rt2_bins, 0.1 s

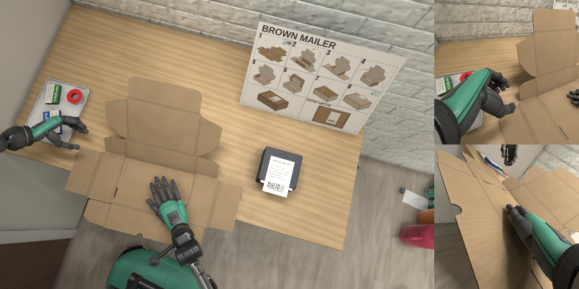R 457 57 808, 19 24 -95, 59 75 30, 30, tips 56 104 75, 27 143 96, 5 154 101, -17 144 96, -40 123 85. L 533 385 941, 3 -64 -77, -99 -10 5, 39, tips 15 -20 124, 21 -74 125, 4 -74 125, -13 -75 122, -28 -77 110. Base. Camera 471 -118 1874, 23 10 -97, 41 -91 0

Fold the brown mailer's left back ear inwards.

0 128 128 128 128 128 128 214 128 128 128 128 129 128 128 128 128 128 128 128 128 128 128 130 127 118 138 128 122 150 128 128 128 128 128 128 128 128 128 128 128 128 128 128 128 128 128 128
